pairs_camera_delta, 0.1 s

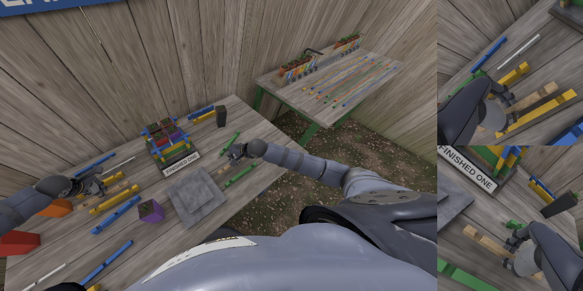R 80 81 737, 6 65 76, -59 -59 55, 9, tips 15 34 124, 23 59 125, 7 58 125, -10 42 56, -22 41 51. L -497 207 629, 16 73 66, 58 47 -66, 10, tips 15 -34 124, 24 -59 125, 7 -59 125, -10 -40 59, -21 -40 54. Base. Camera 700, 0 -58 -82

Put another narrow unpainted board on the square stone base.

R: position x=+0 y=+0 z=+0 grip=-9 thumb thumb_x=+2 thumb_y=+16 thumb_z=-6 index index_x=-1 index_y=-8 index_z=-3 middle middle_x=-1 middle_y=-8 middle_z=-4 ring ring_x=+0 ring_y=+1 ring_z=-1 little little_x=+0 little_y=+0 little_z=+0 | L: position x=+52 y=-19 z=-7 rotation rx=+0.5 ry=-0.4 rz=+0.3 grip=-10 thumb thumb_x=+2 thumb_y=-16 thumb_z=-5 index index_x=-2 index_y=+9 index_z=-3 middle middle_x=-1 middle_y=+7 middle_z=-3 ring ring_x=+0 ring_y=-1 ring_z=-2 little little_x=+0 little_y=-1 little_z=-1 | base forward=+0 left=+0 turn_left=+0.0
